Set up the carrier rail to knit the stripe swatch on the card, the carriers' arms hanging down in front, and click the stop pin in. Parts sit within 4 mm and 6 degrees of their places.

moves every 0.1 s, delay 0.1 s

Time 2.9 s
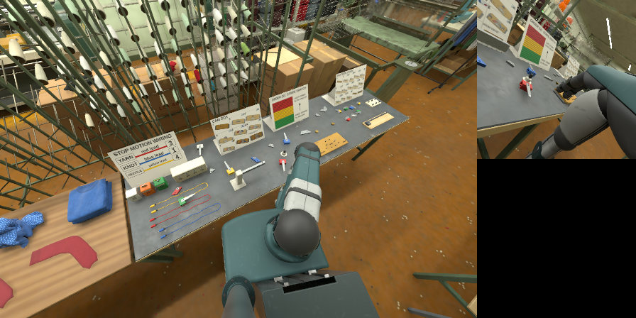C556 R560731341516588545539453579096t515488623i521606624m504606625e569635351

hold
B498500504
B491500514
B482500527
B474499541
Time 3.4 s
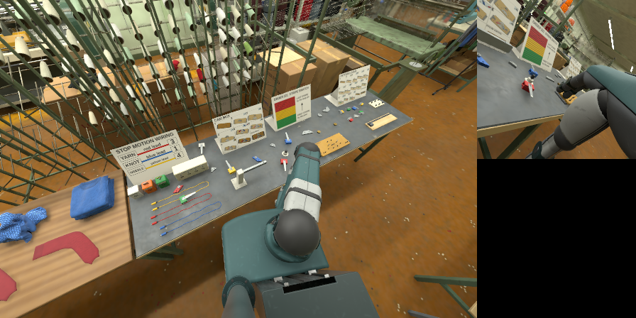C556 R560731341516588544539453579096t515488623i521606624m504606625e569635350

B467498553
R499500499 B461498561
B457497566
B454497572
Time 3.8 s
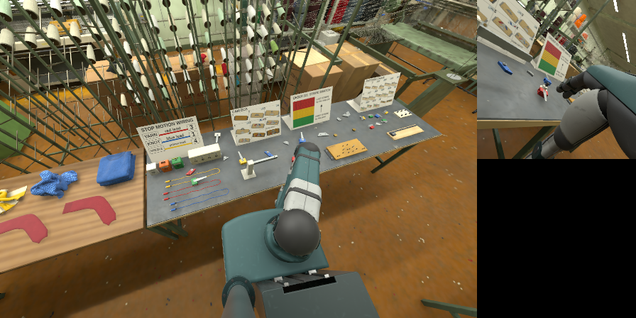C556 R560731341515588545538453579096t515488623i521606624m504606625e569635351

R500499500 B452497573
B453497572
B455497570
B459497563
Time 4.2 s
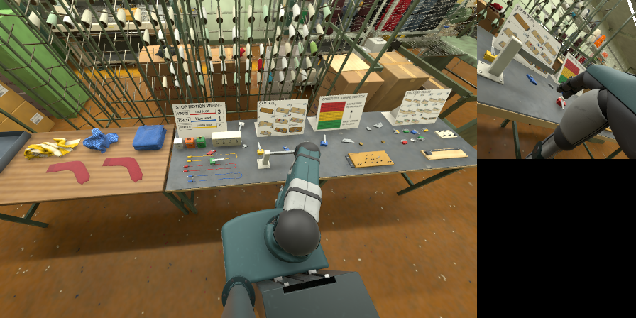C556 R560731341515588545538453579096t515488623i521606624m504606625e569635351

B465498553
B472499542
B480499531
B488499519
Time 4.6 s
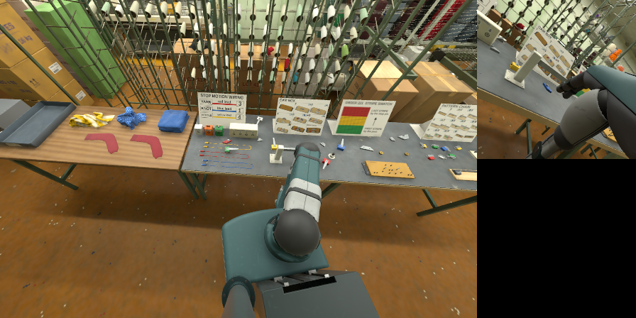C556 R560731341515588545538453579096t515488623i521606624m504606625e570635352

R500501501
R501501501
hold
hold
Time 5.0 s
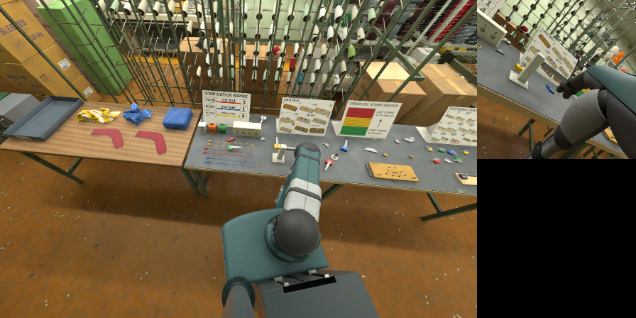C556 R560731341516588545539453579096t515488623i521606624m504606625e569635351

hold
R503496512500499500500t500509501i500491501m500491500
R506493526500498500500t500511501i500488501m500488500
R507489538500497500500t500513501i500486501m500488500
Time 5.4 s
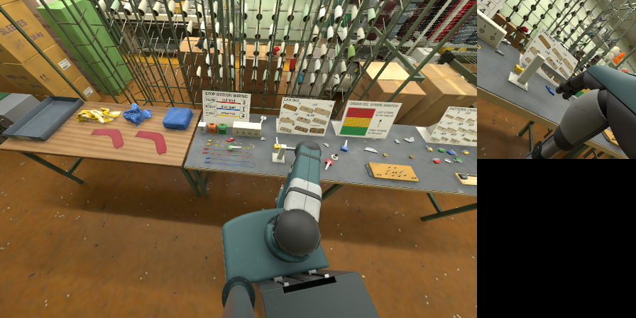C556 R562730347515588545537453580088t515495624i521597626m504599625e568630352

R506485546500496500500t500512500i500489500m500488500
R502482549500494499500t500512500i500489500m500488500
R497481549500493499500t500503500i500501500m500497500
R491479548500493499500t500509500i500496500m500498500
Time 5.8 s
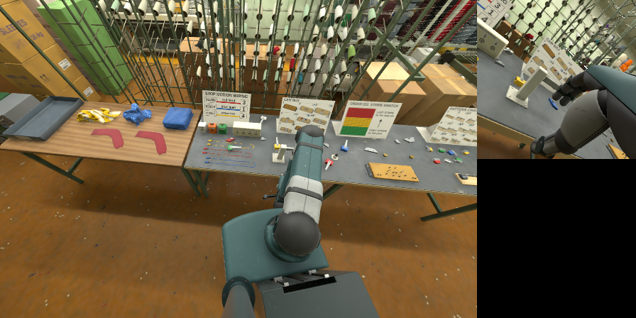C556 R563724365513588546532453582063t515508624i521585626m504586625e565615355

R487478547500492499500t500504500i500496500m500495500
R485478546500492498500i500497500m500495500
R483478545500492498500t500499500m500499500
R481477544500492498500t500511499i500493499m500497499
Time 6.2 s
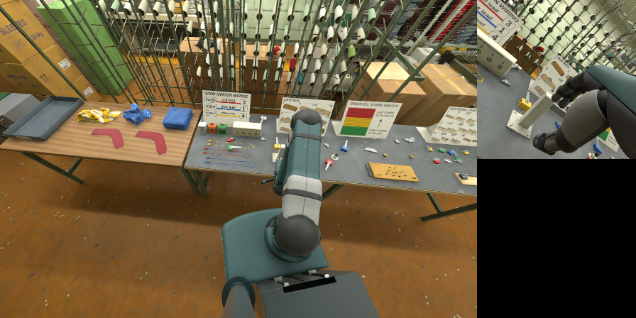C556 R556713388509588547519452586056t515512624i521584626m504583625e553594355

R479477543500492498500t500501500i500498500m500499500
R478476543500493498500t500508499i500496499m500496499
R476476542500493499500t500495500i500502500m500500501
R475476541500493498500
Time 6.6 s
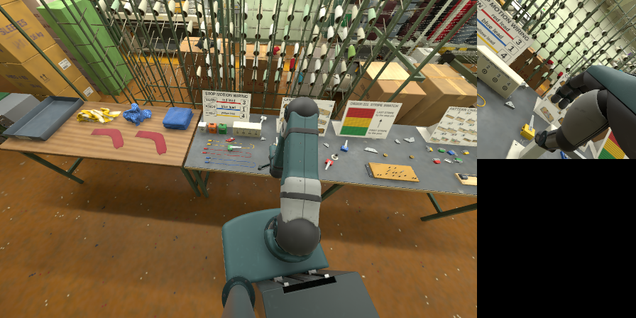C556 R547703407506588548508452587047t515518624i521579625m504580625e545582352

R475476542500493498500
R475477542500494498500
R475477541500494498500
R475476541500494498500
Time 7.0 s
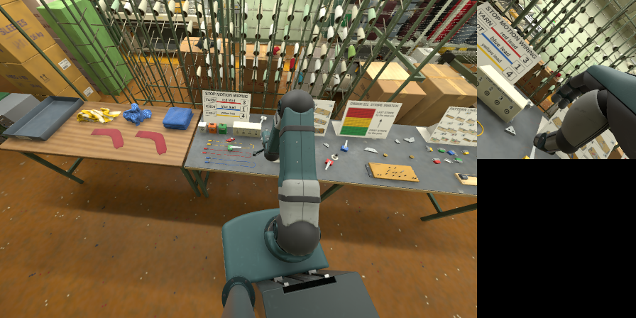C556 R537693425504588548498452588054t515513624i521581625m504581626e538576350

R475476541500494498500
R475477540500495498500
R474477540501495498500
R473476540501495498500
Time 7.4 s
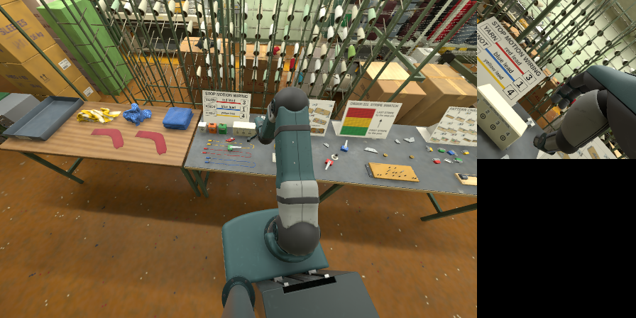C556 R526683443503588548489452587054t515513624i521581625m504581626e533574349

R473476540501495498500
R472477539501495498500
R470478537501495498500
R466480533501494497500m500500499
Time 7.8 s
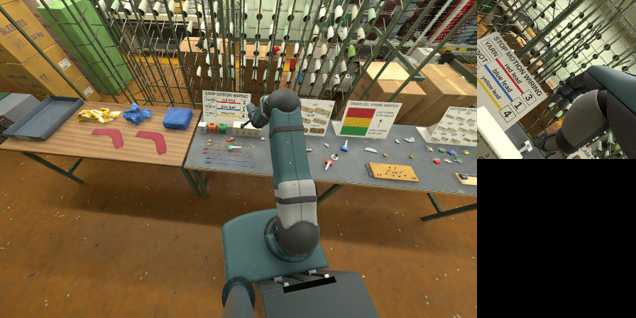C556 R513673460502587549480452586054t515513624i521581625m504581626e528577350

R464482527501494497500
R465489514501494498500
R470495502501495498500
R482499498501497499500
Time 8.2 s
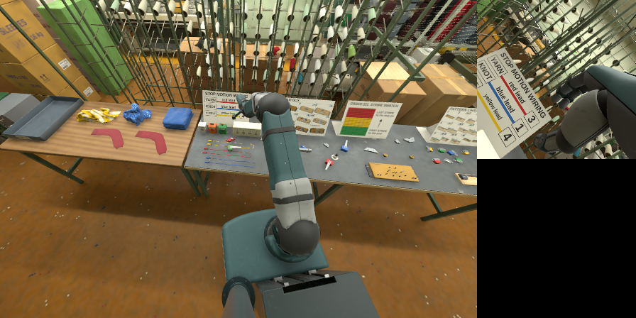C556 R499668467502587550471453583054t515512624i521581625m504581625e523580350

hold
hold
hold
hold
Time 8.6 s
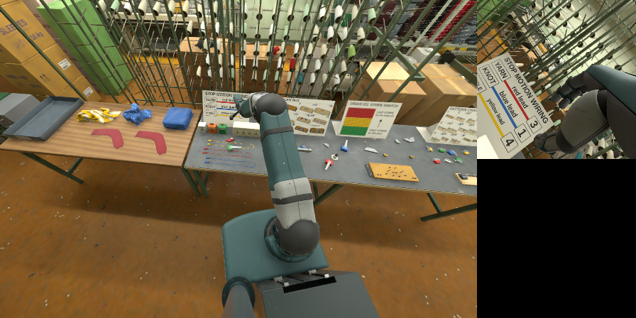C556 R498668467501586550470452583054t515512624i521581625m504581625e522580350

R499503499e500503500
R500508500e500508500
R500512500e500512500
R500514500e500515500
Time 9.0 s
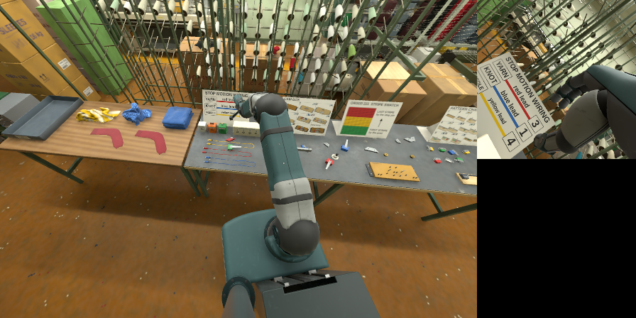C556 R497668467501586550470452583054t515512624i521581625m504581625e522580351

R500518500e500518500
R500522500e500521501
R500525500e500523501
R500523500e500522501
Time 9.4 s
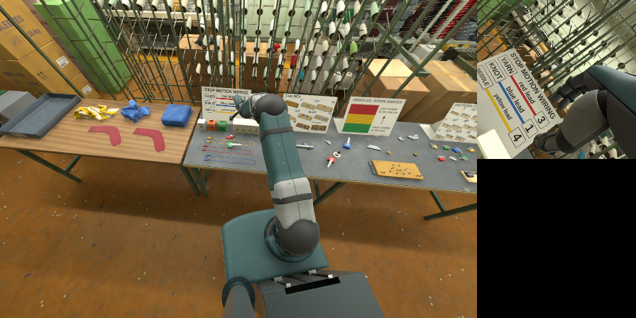C556 R497669467501586550470452583054t515512624i521581625m504581625e522581351

R500520500e500520500
R501518500e500519500
R501520500e500520500
R500520500e500520500
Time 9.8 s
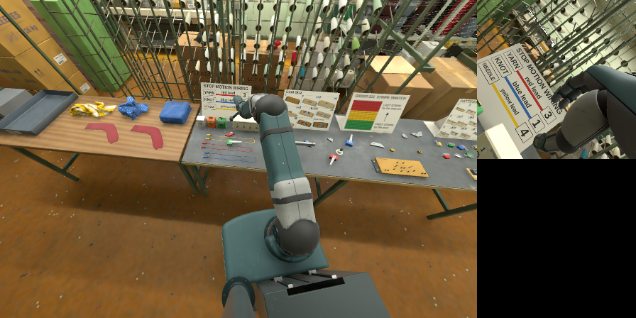C556 R498670467501586550470452583054t515512624i521581625m504581625e522581351

R500519500e500520500
R500520500e500520500
R500520500e500520500
R500519500e500519500
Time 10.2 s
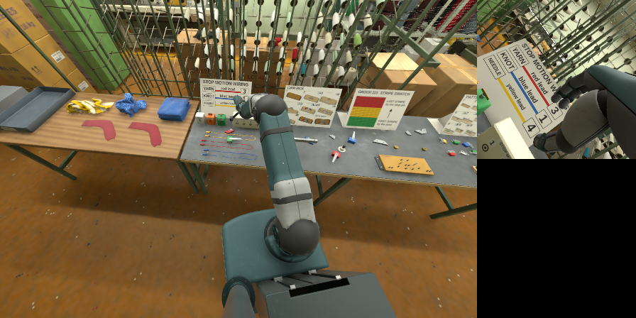C556 R498670467501586550470452583054t515512624i521581625m504581625e522580351

R499518500e500518499
R499518500e500519499
R500521500e500521500
R500521500e500520500
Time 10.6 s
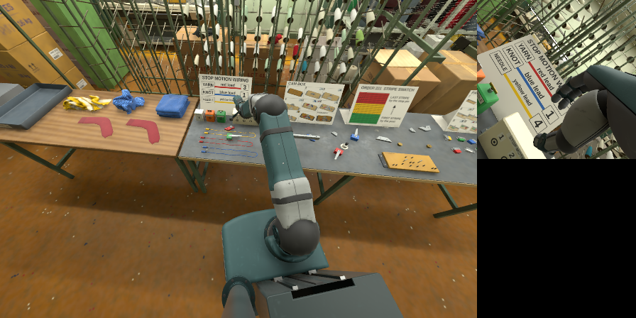C556 R497669467501586550470452583054t515512624i521581625m504581625e522580351

R500519500e500519500
R500518499e500519500
R500520499e500520500
R500520500e500520500
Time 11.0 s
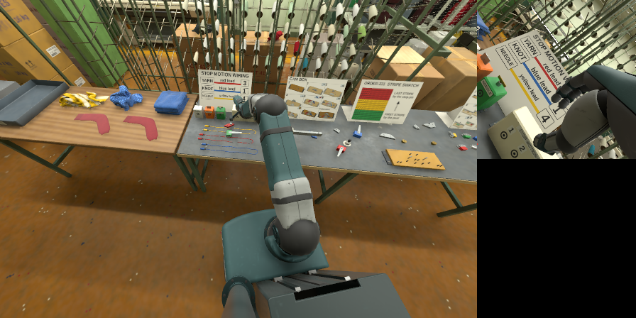C556 R497669467501586550470452583054t515512624i521581625m504581625e522580351

R500519500e500520500
R500521500e500521500
R500521500e500521500
R500520500e500520500
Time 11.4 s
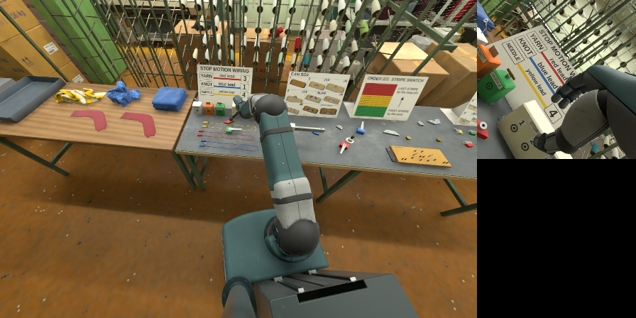C556 R497669467501586550470452583054t515512624i521581625m504581625e522581351

R500519500e500520500
R500520500e500521500
R500522500e500522500
R500523500e500522500
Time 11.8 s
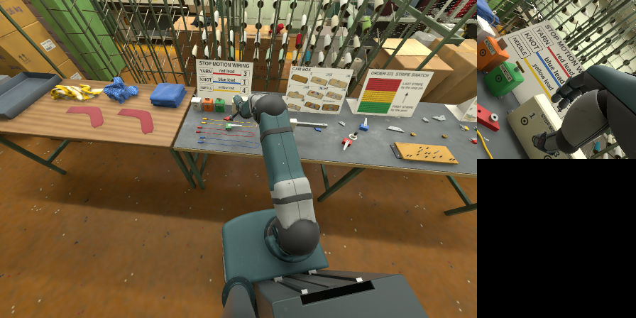C556 R497669467501586550470452583054t515512624i521581625m504581625e522581351

R500521500e500521500
R500520500e500520500
R500519500e500519500
R500517500e500518499
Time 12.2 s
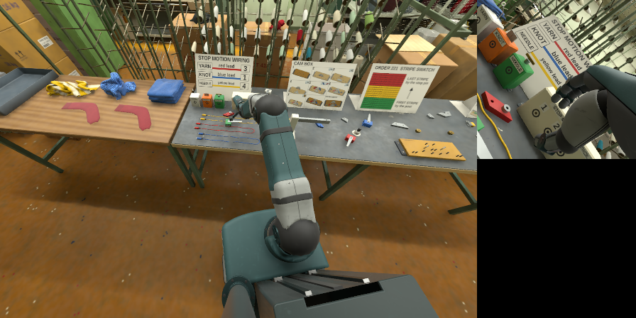C556 R497670467501586550470452583054t515512624i521581625m504581625e522580351

R500514500e500516498
R500510500e500512498
R500505500
hold
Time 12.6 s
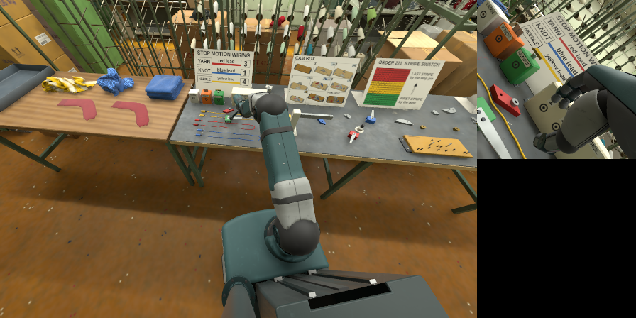C556 R497667467501586550470452583054t515512624i521581625m504581625e522580350

hold
hold
hold
R499506506
R498512512
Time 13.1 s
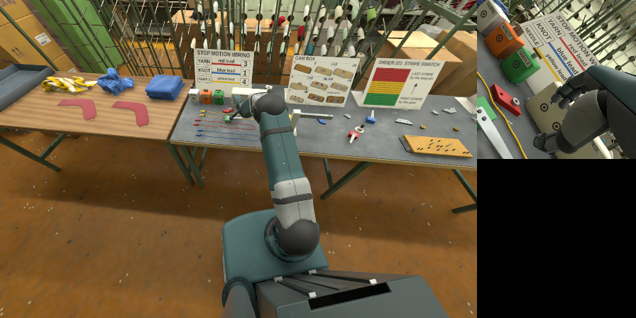C556 R497668467501586550470452583054t515512624i521581625m504581625e522580350

R498518514
R498521512
R499520508500500500500
R499517502
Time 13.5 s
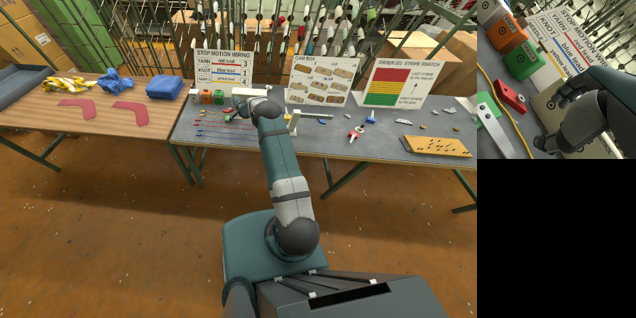C556 R496676473501587550470453583054t515512624i521581625m504581625e521592355

R501510494499500500500
R501504488497500499500
R501500484495500499500
R501501482494500499500
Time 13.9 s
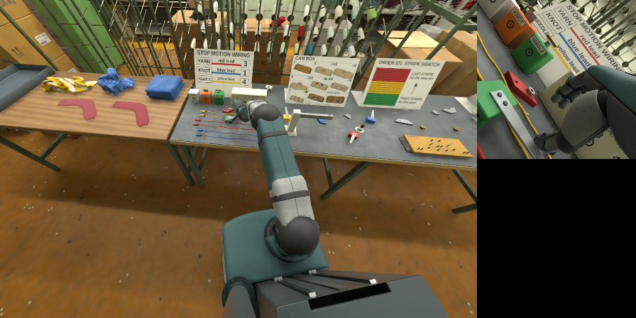C556 R497680470502588547470456584054t515512624i521581625m504581625e521589354

R500501483495500499500
R498499487496499499500
R497489493497499498500
R496480499497498497500
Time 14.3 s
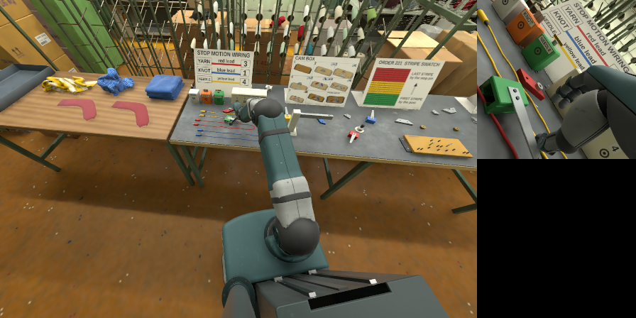C556 R496680463502591542469461587054t515512624i521581625m504581625e521585352

R491485497495495493500
R486496494494491489500
R484501492493489487500
R483502491493488487500
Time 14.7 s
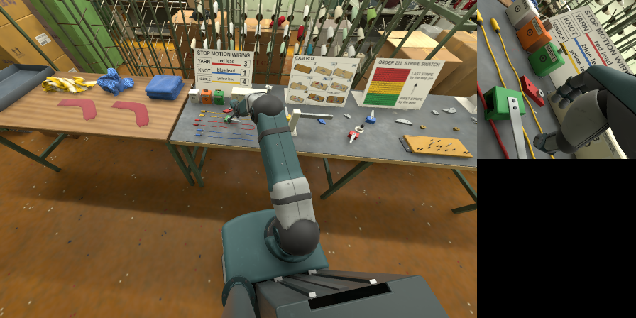C556 R493675462509593536458471586054t515512624i521581625m504581625e519581350

R483502491493488487500
R483503491493488488500
R483503491493488488500
R484503490493487488500
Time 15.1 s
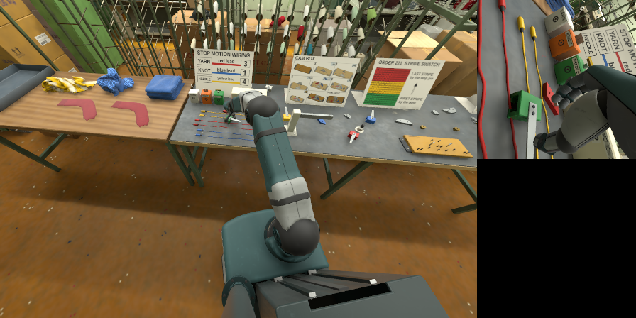C556 R486676457521593529439489579054t515512624i521581625m504581625e516582350

R483503490493487488500
R484502491493487489500
R486502492494489491500
R489502493495491493500
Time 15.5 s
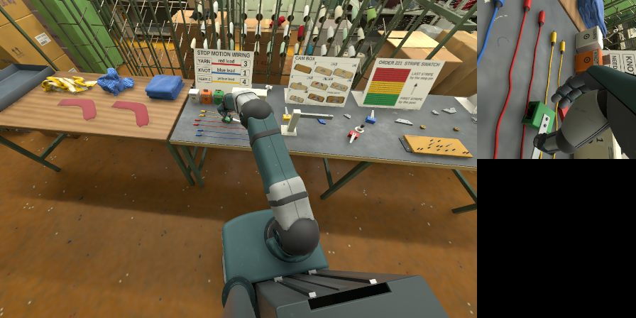C556 R480677453532591525425509565054t515512624i521581625m504581625e512584350

R494501497497495496500
hold
hold
hold
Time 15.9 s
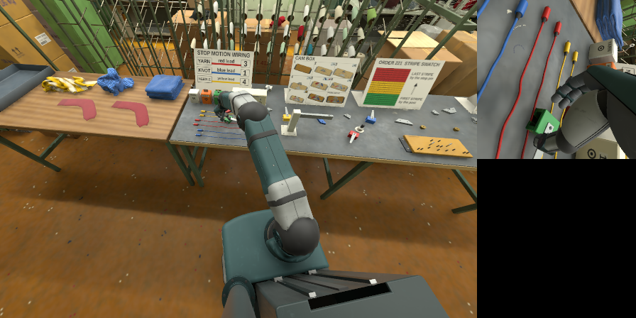C556 R477677451537590523420517558054t515512624i521581625m504581625e510587350

R500502499502498499500
R501504499504496498500
R503509503
R504513507
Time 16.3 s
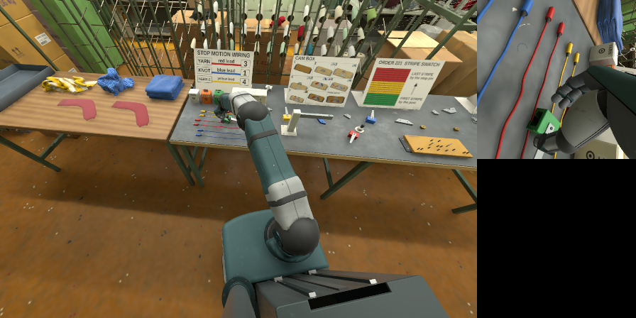C556 R477679452537589528418517555054t515512624i521581625m504581625e510586350

R504514508
R503512507
R503511506500501500500
R503509506
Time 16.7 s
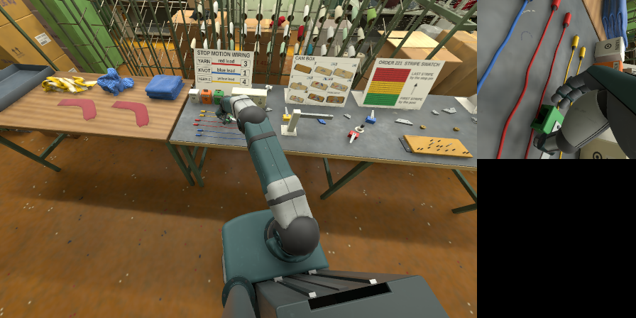C556 R479684455538588528419517556054t515512624i521581625m504581625e510592352

R502506503
hold
R501503500500500500500
R502503500t500505500i501495500m500496500
hold
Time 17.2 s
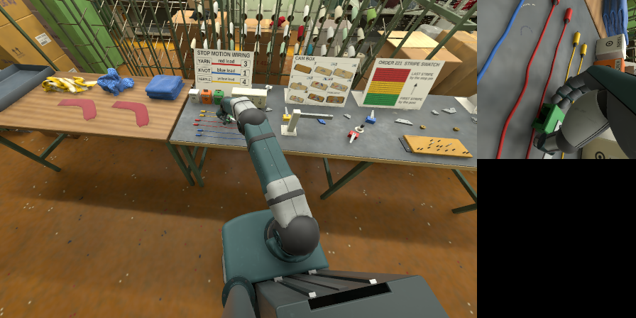C556 R479686456537588528419516556053t515512624i521580625m504581625e510595353

Rt500505500m500495500
Rt500504500i500496500m500496500
Rt500504500i500496500m500496500
R502502500t500504500i500496500m500496500
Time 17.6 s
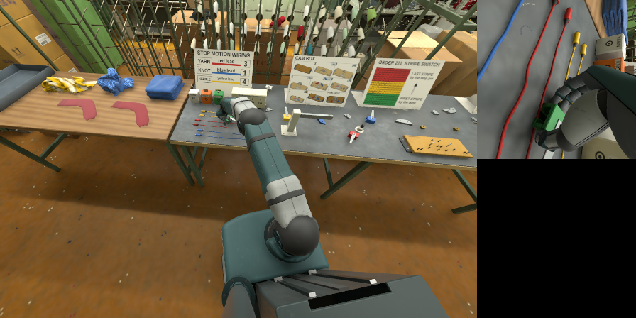C556 R479686456537588528419516556043t515518624i521575625m504576625e510595353

Rt500504500i500496500m500496500
Rt500499500i500496500m500499500
Rt499500500i500501500
R500502499t500510498i500496499m500498499
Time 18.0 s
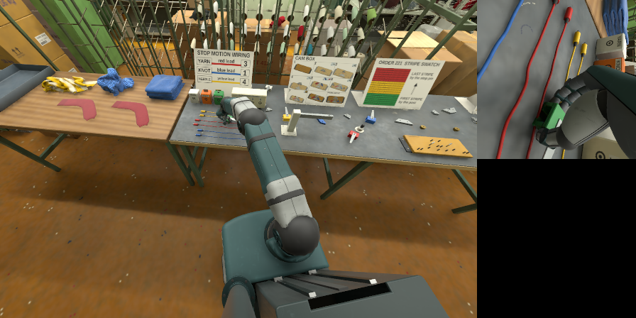C556 R479686456537588528419517556038t515519624i521572625m504573625e510595353

Rt501521496i500490498m500494499
Rt503527493i500485497m500492498
R501501500
R501499500t502525493i500483496m500490497
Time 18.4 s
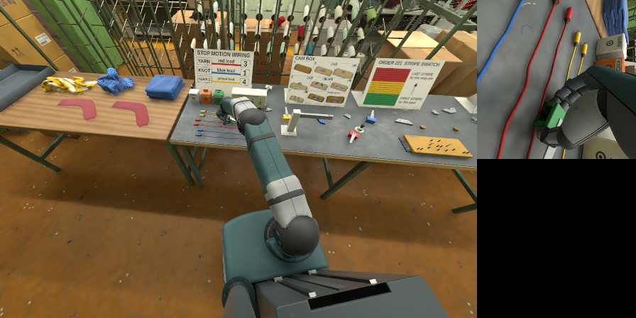C556 R479686456537588528419516556035t515522624i521571625m504573625e510595353

R501489500
R503475499501501500500t502521494i500485496
R514463494503503502500t501517496i500489497m500493498
R525460489505506504500
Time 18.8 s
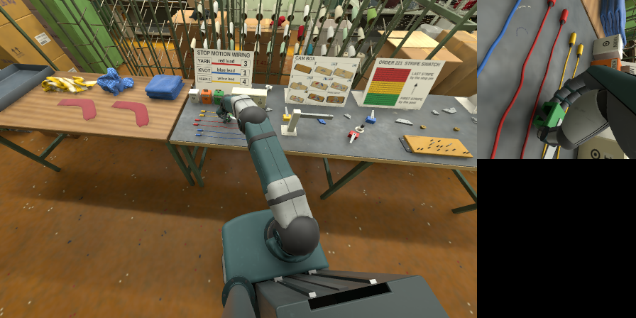C556 R481679455537588528419515557034t516522624i521571625m504572625e512586350

R533461486507508505500t501519495i499488497
R538465484507509506500t502521495i499486497m500492498
R540466482507510506500t502524493i499484496m500491497
R541466483508510506500t502525493i500483496m501490497
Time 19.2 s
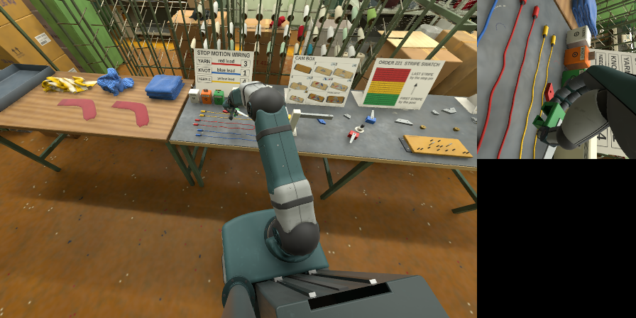C556 R493665450534588533425504566034t516522624i521571625m504572625e518569343

R541467483508510506500
R542469483508510506500
R545472484509511506500
R547474484510511506500
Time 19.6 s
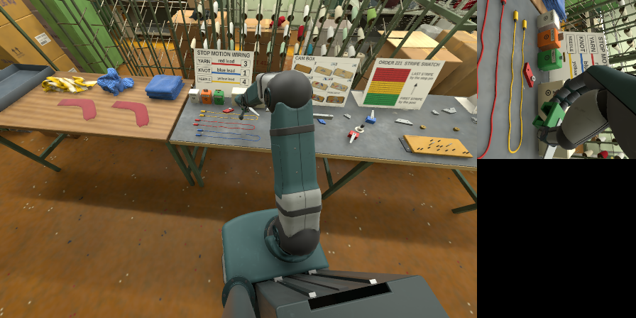C556 R510650442531587539437488576034t516522624i521571625m505572625e527554332

R548478484510512506500
R550481484510512507500
R550484486511513507500
R550487486511513507500
